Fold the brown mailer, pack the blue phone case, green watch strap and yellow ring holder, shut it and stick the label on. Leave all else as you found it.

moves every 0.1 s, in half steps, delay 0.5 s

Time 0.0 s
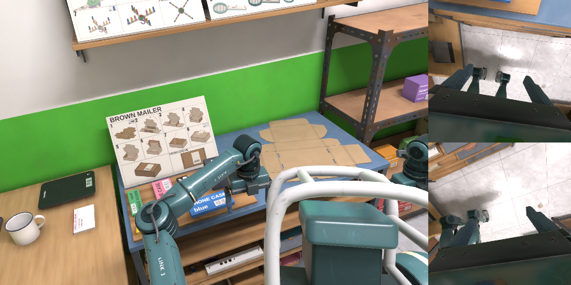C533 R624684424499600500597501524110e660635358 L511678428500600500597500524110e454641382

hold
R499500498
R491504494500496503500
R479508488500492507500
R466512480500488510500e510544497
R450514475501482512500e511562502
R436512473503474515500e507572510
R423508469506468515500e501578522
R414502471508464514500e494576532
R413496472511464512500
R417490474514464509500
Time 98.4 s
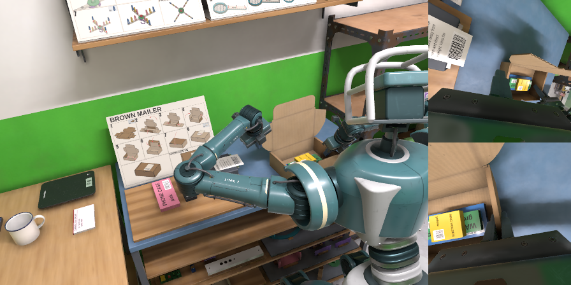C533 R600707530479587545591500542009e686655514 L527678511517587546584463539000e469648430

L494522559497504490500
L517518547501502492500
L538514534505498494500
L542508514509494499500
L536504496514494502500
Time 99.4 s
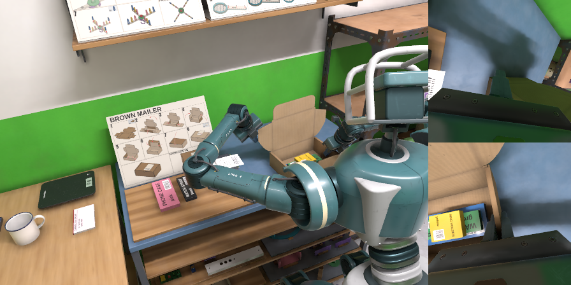C533 R600707530479587545591500542009e686655514 L527685532532584544579451537000e474653443

L528500460502496513500
R501514502500502500500 L528500470499498516500
L527500480496498518500e515478534
L530502490495498521500
L527500500497498520500
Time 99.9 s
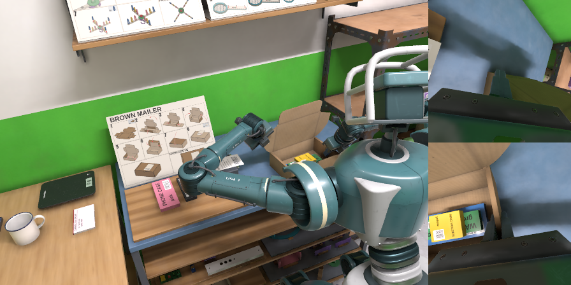C533 R600707529479587545590500543009e686655514 L533685523522579557579451537000e471653436

L526500506496498518500
L527500510497500520500
L529502519497500520500
L530502528497500520500
R500514500 L529502533497502520500
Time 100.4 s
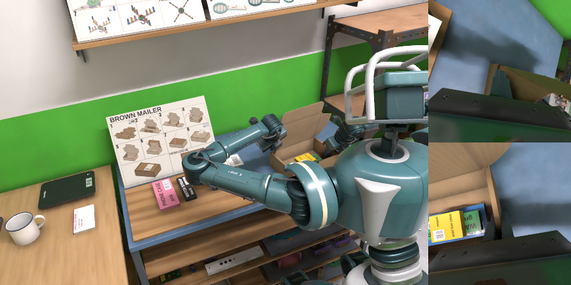C533 R600707529478587545590501544009e687655514 L540686517507582556585465540000e474649442

L529502536497502517500
L523504538496502515500
L512502541496502515500
L506502542498502514500
L503502538499502513500
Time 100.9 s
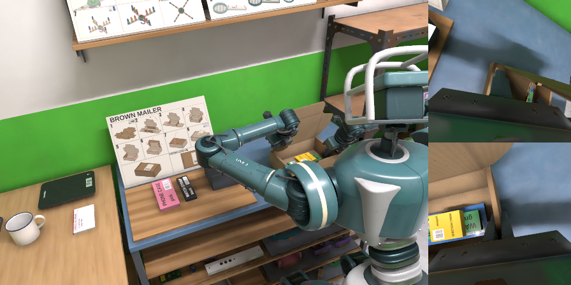C533 R601707530479587546591500541009e687655514 L546685521489583554589483543000e483644457

L500502524499500508500
L502500506
L510498480
L524496455499502498500
L538494433496502498500
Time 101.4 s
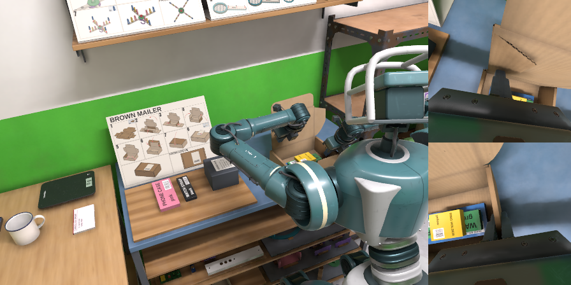C533 R601707530480586546592499540009e686655514 L550686531478582552591498542000e494641467

L541496413493500498536
L514514403492500496500
L484534403492500496500
L471538422492498496500
L473532443493498498500
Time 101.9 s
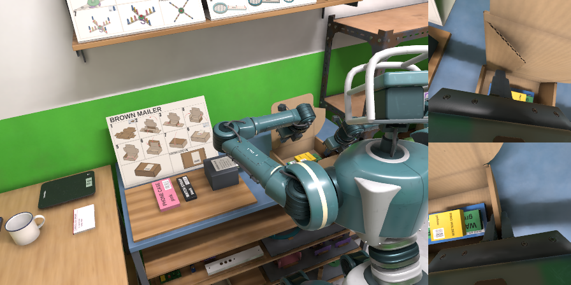C533 R601707530480586546591499541009e686655514 L554685525476582552591500542000e496640469

L483518470494500499500
L494506492
L500502500
hold
L500504503
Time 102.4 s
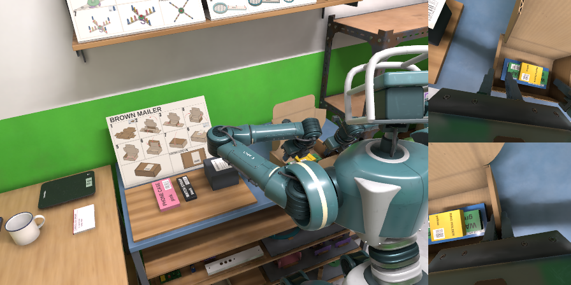C533 R600707530479586546591500542009e686655514 L554690502479586547591499542030e492641466

L498522511
L495542521
L492550526500502500500
R499512498498498501523 L492548526
R499508498 L492544523
R499498498 L493538520500500500464
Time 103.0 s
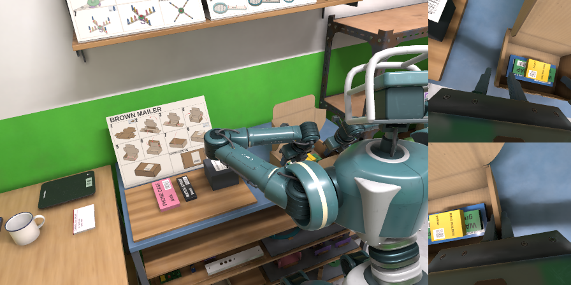C533 R600707530479586546591500542009e686655514 L553692500479587545591500542036e489643464

R505470489 L494522512
R511452477
R516438471
R517430480497500502500 L500502500
R520434525488500514500 L500508500
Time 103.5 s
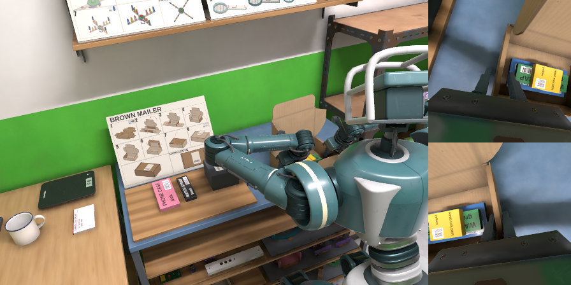C533 R600708530479587545591500542018e686655514 L551704506479587545591500541036e489650464

R523444575477500527468 L500514500
R523450599472500530500e556498462
R521452596475500530500
R516458580480500524500
R512472558487500517500
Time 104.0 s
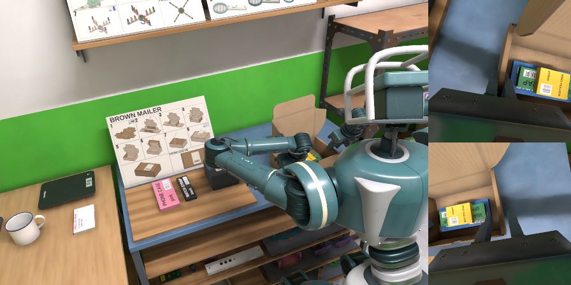C533 R603694524478587545591501543032e690649512 L550707508479587546591500541009e488651464

R505486531494500509500
hold
R501502502500500500500
R500502500
R498502504
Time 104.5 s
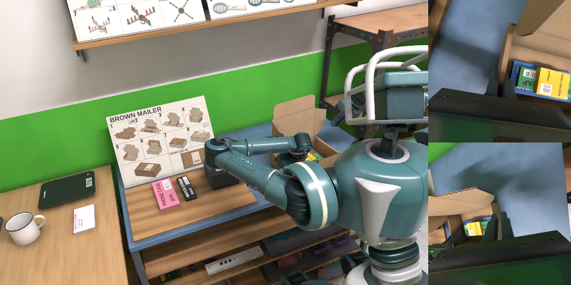C533 R609680547456586525586533539004e701649505 L550707508479587546591500541009e488651464

R491508521495500504500
R483518542493498508500
R476522552491498509500
R471522551489498508500
R463522534489496505500
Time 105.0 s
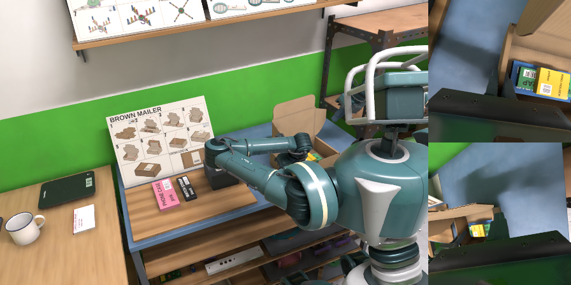C533 R610678550452585523584538538000e701649505 L550707508479587546591500541009e488651464

R457522516492498503500
R464516492499502506500
R476510470506504508500e519500491
R497504458510506507500
R509502451511506505500
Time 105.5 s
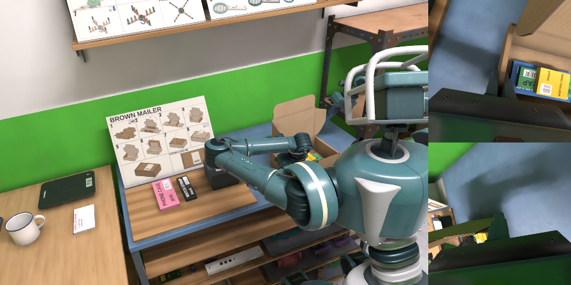C533 R604682561446583515581546536000e694652510 L550707508479587546591500541009e488651464

R512502449509504499500
R507500448511502492500
R496500451515502484500
R485500456518504477500
R471500467521504475500
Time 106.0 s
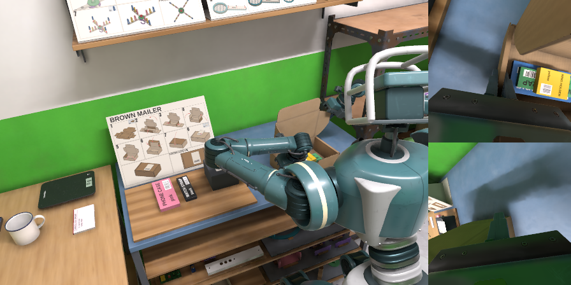C533 R598685555442579519579549536000e693653510 L550707508479587546591500541009e488651464

R457498479521502475500
R450498492518502477500
R446500500517500480500e424474535
R444502504514496482500
R444504511511496485500
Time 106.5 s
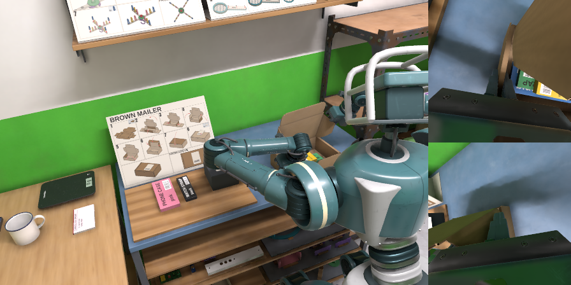C533 R597686542456583535587530539000e694650510 L550707508481587546592499540009e488652463

R459504525511498487500
R469502525509498489500
R482500516
R492500503
R506498478
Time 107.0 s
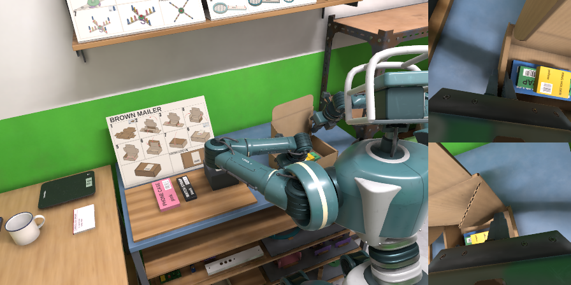C533 R586685543472583548591508540000e678645517 L549707507478586545590500543009e488652464

R517494448497500500500
R526490424496498498500e517484493
R528486413495490494536e519478491
R518472433497464480500
R502458466498438467500
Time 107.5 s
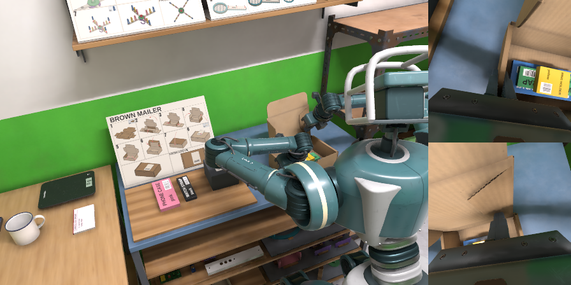C533 R581685544477582552591500541000e669643519 L549707507478586545590501543009e489651464

R494450485499424461500
R492450493501420460500
R494450495501420460500
R494450495501420460500
R492450496501420460500
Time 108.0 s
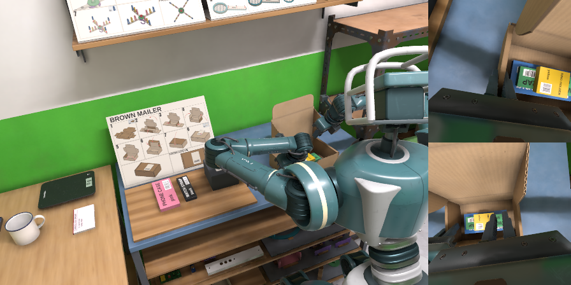C533 R587680527476585546581491558017e673639518 L550707507478586545591500542009e489652464

R491448501499422461500
R479440523490432465500e443464497
R467436546481446467500e420456492
R464444556478468477500e416456487
R467456556478488487500e421460481
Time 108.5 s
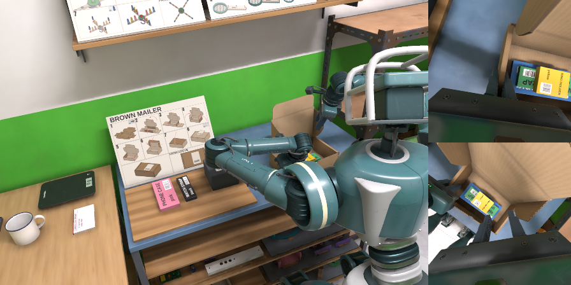C533 R585666524480593530512472595036e669631516 L550707507478586545591500542009e489652464

R470462557480498490500e416468477
R473468552484502492500e415482478
R476472545488502494500
R483478535489502495500
R491490519
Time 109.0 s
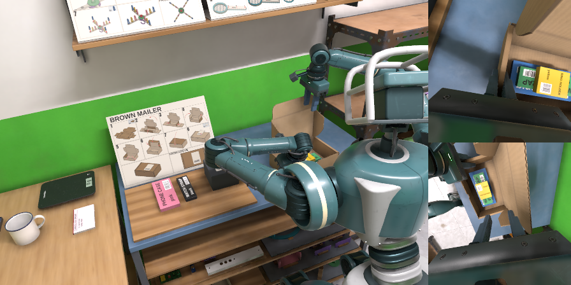C533 R578650533496599509459490591036e652621515 L550707508478586546591500542009e489651464

hold
R501502504502500499500
hold
hold
hold
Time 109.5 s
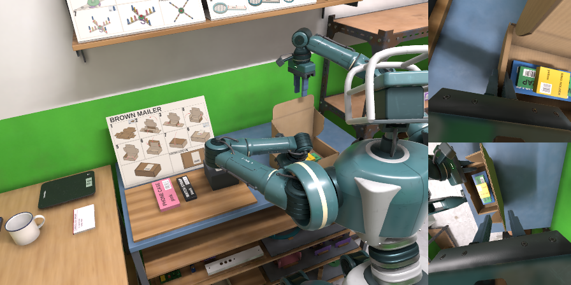C533 R571642543502600494459506591036e628616508 L550707508479586546591500542009e489651464

hold
R501502504
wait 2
R499518498500498500484
R498536497501498502476
R497542500501498502500
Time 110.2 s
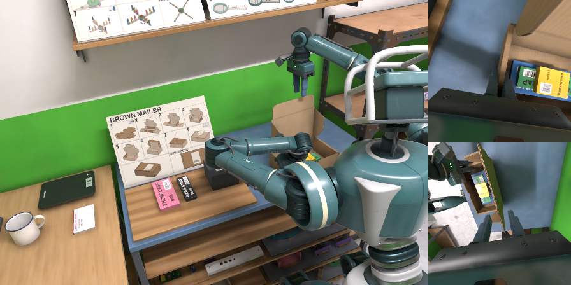C533 R571642544502600495459505591036e626616507 L550707508478586546591500542009e489651464

R497540500500498500500
R499534498
R500528500500498500488
hold
R500504500
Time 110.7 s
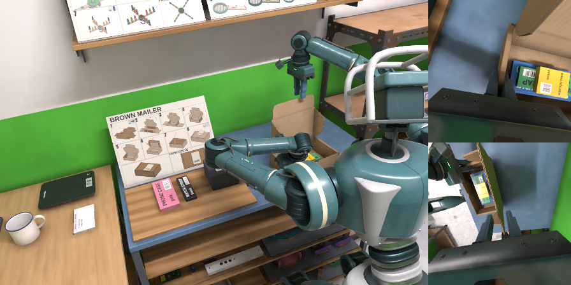C533 R571646544502600496458505591023e629618509 L550707508479586546591500542009e489651464

hold
R500504503501500502500
R502506499515500507500
R504508495532500514500e572486507
R506510491545500521500e592482504
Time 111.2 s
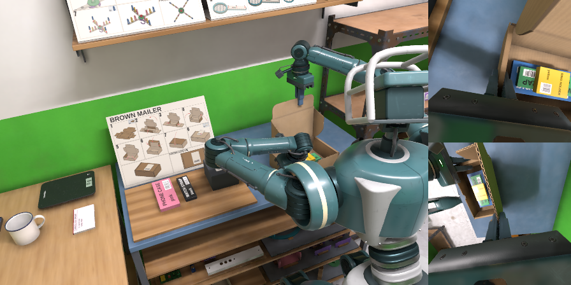C533 R571653543502600496457504590002e633621512 L550707508479586546591500542009e489651464

R506512488553500525500
R506514488556500526500
R506516491556498526500
R504516492556498526500
R504518495556498526500
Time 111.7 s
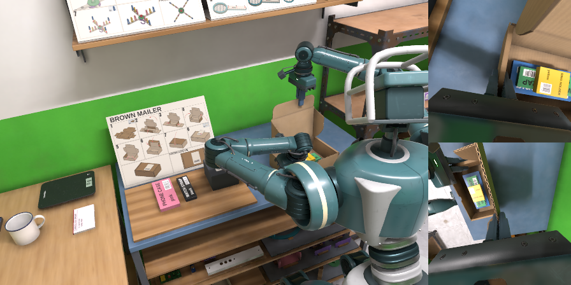C533 R571653542496600508457491590002e641620513 L550707508479586546591500542009e489651464

R498520507556498526500
R491522521553498525500e508518507
R481528541551498522500
R472536557547498520500
R468546565536498516500
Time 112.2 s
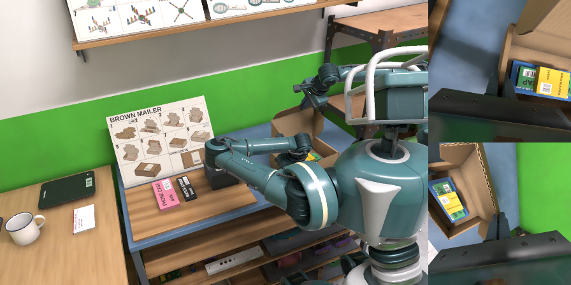C533 R573655538474578557467438571002e662618513 L550707508479586546591500542009e489652464

R468552565524498510500
R474552556512498506500
R479550545506498501500e480530510
R483546535502498499500
R486540528
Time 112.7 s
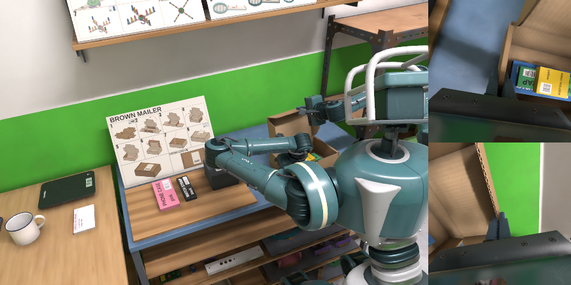C533 R570660546460532586487405529002e663625516 L550707508479586546591500542009e489652464

R492528516499498498500
R498510504499498498518
R505488486491498494500
R513464473480500490524
R521444457464502484500e533462488
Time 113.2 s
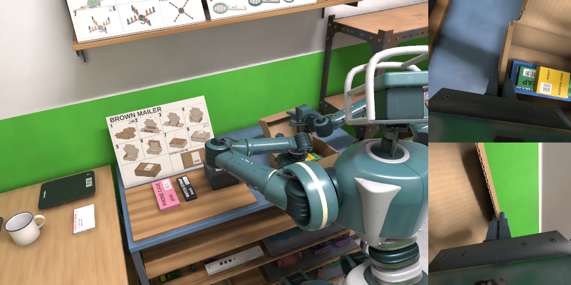C533 R563672560458517589493401515002e656637520 L550707508478586546591500542009e489652464

R528432443452502478516e535466487
R534422431448500476500e529448479
R534420428451500477511
R519436461447502475500
R499454506440502472500
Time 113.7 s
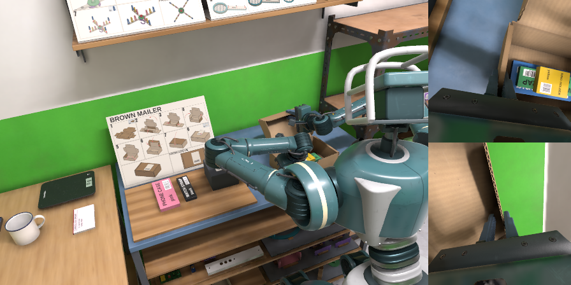C533 R564670558459525588489403522024e657634519 L550707508479586545591500542009e489652464

R486468525440500472524
R484486529449500478500
R485498533459500481500
R486502535463502483500
R486506532468502486500
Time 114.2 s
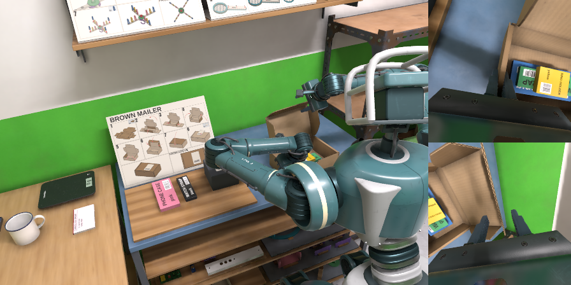C533 R572651542470569566471428563049e662621514 L550707508479586546591500542009e489652464

R488510531475500489500
R490514530479500488500
R491512521484502492500
hold
hold
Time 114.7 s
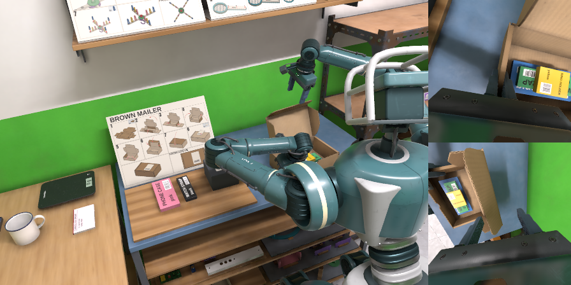C533 R568647550488596525459472587073e641619513 L550707508479586546591500542009e489652464

R501500504
hold
hold
hold
R501518502496500498492
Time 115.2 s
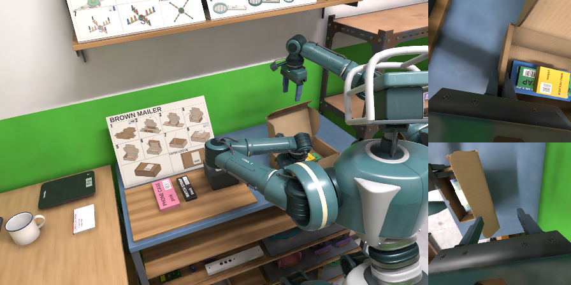C533 R565649555496600507457492590073e622622508 L550707508479586546591500542009e489652464

R503534500492500496500
R504536495
R507528485497500500500
R510526480497500500500
R510526480496500498495e535504514
R510528483
